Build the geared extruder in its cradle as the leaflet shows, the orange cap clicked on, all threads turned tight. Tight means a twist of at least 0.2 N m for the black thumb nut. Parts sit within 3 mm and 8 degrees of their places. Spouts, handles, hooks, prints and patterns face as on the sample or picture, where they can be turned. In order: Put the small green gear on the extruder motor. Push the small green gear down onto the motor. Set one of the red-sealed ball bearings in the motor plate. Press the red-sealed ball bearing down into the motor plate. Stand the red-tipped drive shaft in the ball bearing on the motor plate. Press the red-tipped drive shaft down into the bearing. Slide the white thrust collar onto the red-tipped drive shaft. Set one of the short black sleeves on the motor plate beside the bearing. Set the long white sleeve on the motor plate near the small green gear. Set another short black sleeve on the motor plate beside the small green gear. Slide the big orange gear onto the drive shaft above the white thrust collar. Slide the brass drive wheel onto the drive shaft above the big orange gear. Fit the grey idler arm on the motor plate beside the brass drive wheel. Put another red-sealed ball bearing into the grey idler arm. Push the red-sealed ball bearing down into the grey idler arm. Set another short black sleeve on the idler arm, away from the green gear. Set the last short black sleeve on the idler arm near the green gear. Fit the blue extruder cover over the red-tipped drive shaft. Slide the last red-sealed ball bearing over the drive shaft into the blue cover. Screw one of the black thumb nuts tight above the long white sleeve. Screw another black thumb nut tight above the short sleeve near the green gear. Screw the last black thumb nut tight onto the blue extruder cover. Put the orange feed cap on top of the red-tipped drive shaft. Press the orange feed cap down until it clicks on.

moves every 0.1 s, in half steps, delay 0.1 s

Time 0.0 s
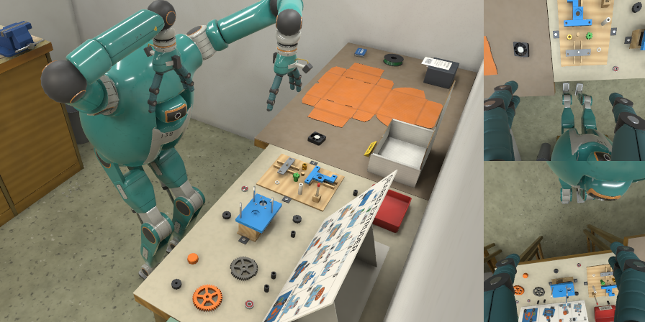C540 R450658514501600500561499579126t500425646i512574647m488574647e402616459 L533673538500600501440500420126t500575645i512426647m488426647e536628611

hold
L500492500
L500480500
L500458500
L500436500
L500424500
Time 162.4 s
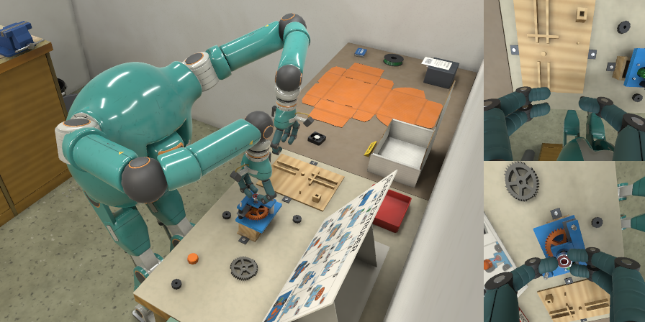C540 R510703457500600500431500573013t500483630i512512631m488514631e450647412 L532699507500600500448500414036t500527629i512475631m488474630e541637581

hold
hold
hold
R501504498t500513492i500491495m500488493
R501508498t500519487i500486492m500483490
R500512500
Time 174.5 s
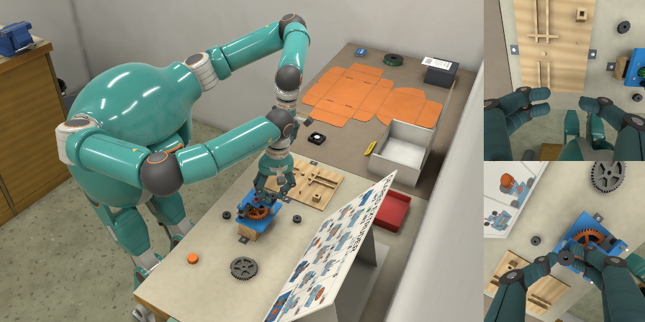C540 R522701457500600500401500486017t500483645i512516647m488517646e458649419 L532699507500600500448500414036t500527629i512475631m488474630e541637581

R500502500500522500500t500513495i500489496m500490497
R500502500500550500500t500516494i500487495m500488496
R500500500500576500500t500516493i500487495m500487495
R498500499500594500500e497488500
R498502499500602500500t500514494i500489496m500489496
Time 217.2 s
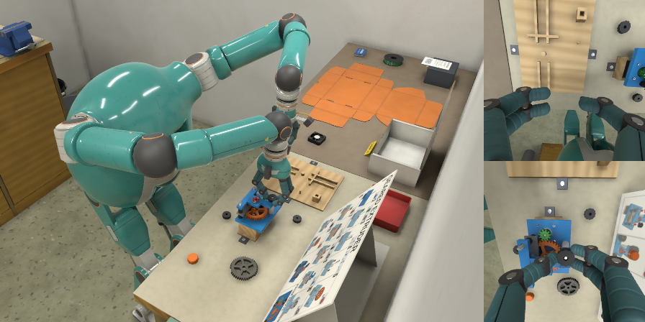C540 R521703457500600500583500444015t500483645i512516646m488515646e455637421 L532700507500600501448500414036t500527629i512475631m488474630e541636581

R500498500500560500500t500525486i500480491m500481491e500486507
R498498499499540502500t500527484i500479490m500477489
R498498496499516502500t500528483i500479490m500474488
Rt500528484i500481491m500472487
hold
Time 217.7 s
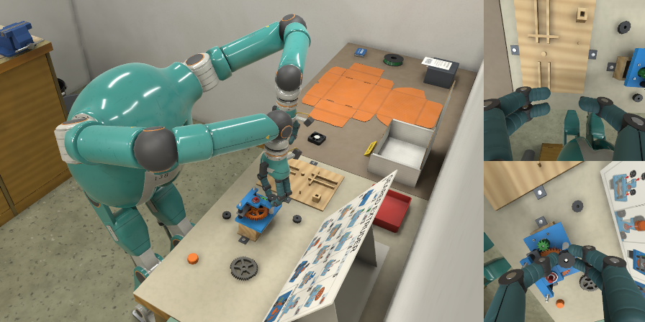C540 R522703458501600500559499419014t500484644i512513645m488518646e456636423 L532699507500600500448500414036t500527629i512475631m488474630e541637581

Rt500521489i500486494m500479491
Rt500508497i500495498m500492498
Rt500499500i500501500m500501500
Rt500498500i500502500m500502500
Rt500498500i500503500m500504500
R495500496t500498500i500502500
Ri500501499
Rt500499499
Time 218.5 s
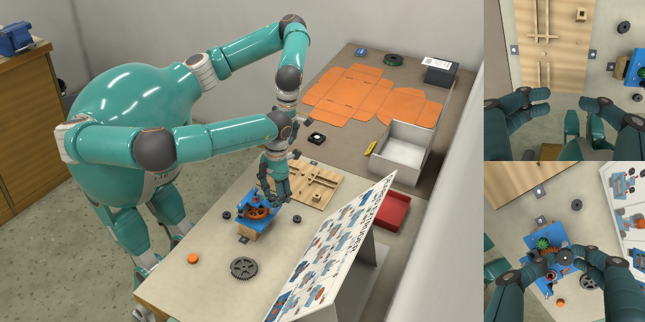C540 R521702457500600500558500419023t500480645i512518646m488522646e455636422 L532700507500600500448500414036t500527629i512475631m488474630e541637581

Rt500500499i500500499
hold
R500500500500496500500
R500500500500474500500
R500500500501448498500i500499500
R500500500501436498500
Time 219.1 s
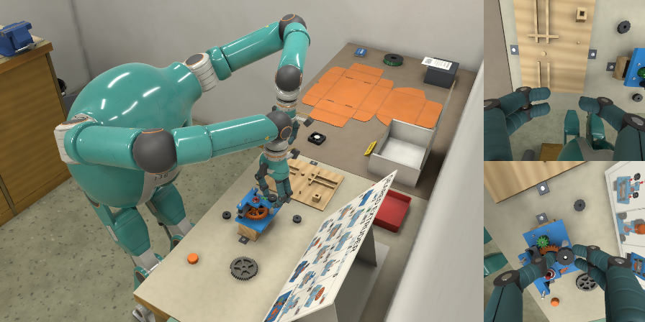C540 R521702457500600500573500431024t500480644i512519645m488522646e455637422 L532700507500600501448500414036t500527629i512475631m488474630e541637581

R500500500500438500500i500498500e501508496
R500500500500462500500
R500500500500488500500
hold
Ri500498499
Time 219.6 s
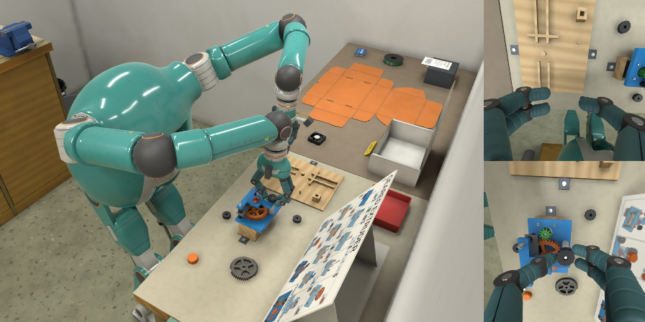C540 R521702457500600500589500455023t500480643i512518645m488522646e455638421 L532700507500600501448500414036t500527629i512475631m488474630e541637581

R500500500500500500500t500497501i500503500m500502500
Rt500495502i500505500
Rt500493502i500506501m500502500
R500502500t500493502
Rt500493502m500501500
Rt500494502
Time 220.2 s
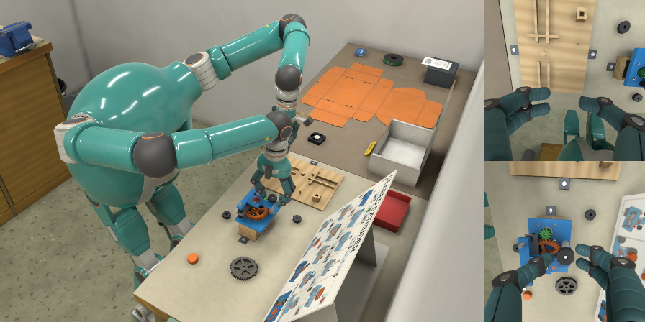C540 R521702457500600500589500455033t500475645i512524646m488525646e455638421 L532700507500600500448500414036t500527629i512475631m488474630e541637581

Rt500494502
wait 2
R499506502t500507500i500493500m500492500
R499508502t500512500i500489500m500488500
R499508502t500513500i500489500m500488500
Rt500503499i500499500m500499500
Rt500509495i500493496m500493496
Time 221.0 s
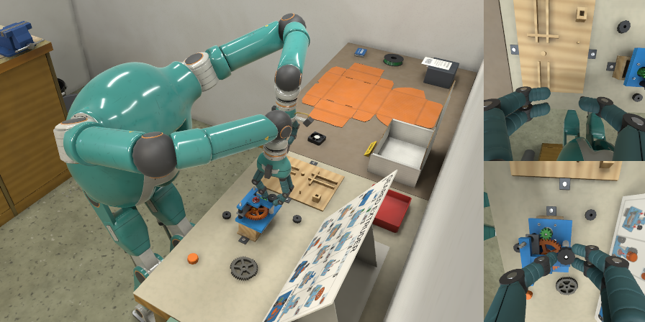C540 R521702457500600500589500455018t500482646i512518647m488517647e456638421 L532700507500600501448500414036t500527629i512475631m488474630e541637581

R500504500500504500500t500520488i500484492m500485492
R500502500500528500500t500528483i500478489m500478489
R499502502500552500500
R499500502499564502500t500529484i500476490m500477490e501486506
R500500500499562502500t500528485 Le502504501
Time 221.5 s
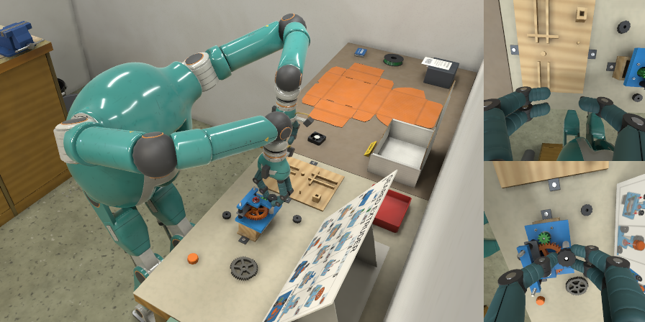C540 R521703457500600500572500430014t500485643i512516645m488516645e456637422 L532699507500600500448500414036t500527629i512475631m488474630e541636581

R498500499499540502500m500475489
Ri500479491m500472487
R495502496502504501500
hold
R494502495t500521490i500486494m500478491
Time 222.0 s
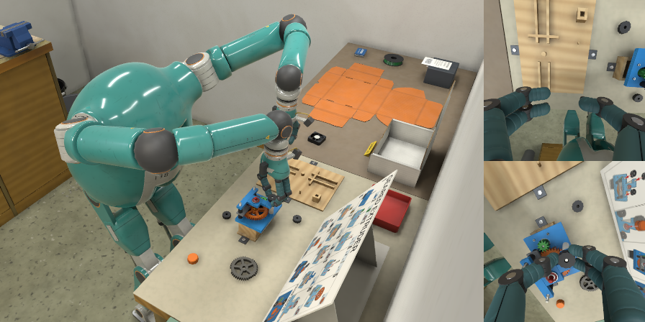C540 R522703458501600500559499419014t500485643i512514645m488518646e456636422 L532700507500600500448500414036t500527629i512475631m488474630e541637581

Rt500508497i500495498m500492497
Rt500499500i500501500m500501500
Rt500498500i500502500m500502500
Rt500497500i500502500m500503500
Ri500502499m500503500
Rt500498500m500503500
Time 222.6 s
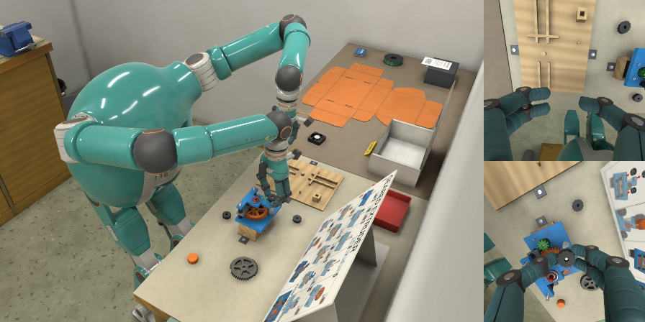C540 R521703457500600500558500419022t500481644i512518646m488521646e455636422 L532700507500600501448500414036t500527629i512475631m488474630e541637581

R498502499
Rt500500499
Rt500501500
R500500500500496500500
R500500500500472500500
R500500500500448500500e501506498
